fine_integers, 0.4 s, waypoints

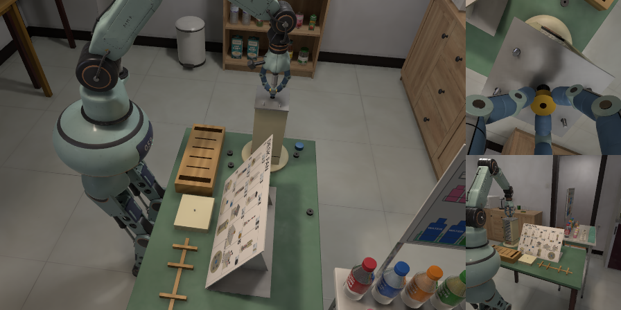R 520 136 329, 1 0 -100, -1 100 0, 20, tips 0 -18 146, 15 9 146, -16 9 146. Base. Camera 510 -884 1041, -8 69 -72, 99 14 3
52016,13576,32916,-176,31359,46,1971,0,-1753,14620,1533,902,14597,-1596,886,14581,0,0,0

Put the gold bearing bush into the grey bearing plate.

52063,13539,31837,-134,31370,-7,504,0,-841,14232,408,150,13998,-407,223,13999,-14,21,0
